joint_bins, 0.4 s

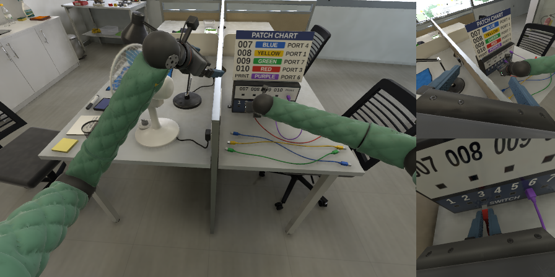R joints 63 46 -75 98 -155 63 69, 944 -271 58, 75 -8 -65, -11 -99 0, 13. L joints 50 19 -35 122 -145 80 -1, 774 -32 375, 72 -56 -42, -70 -62 -36, 110. Torso joints 613. Base. Camera 147 -6 626, 72 -3 -69, -4 -100 0

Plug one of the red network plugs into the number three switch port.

128 127 128 125 128 127 127 0 128 128 128 128 128 128 128 255 128 128 128 128
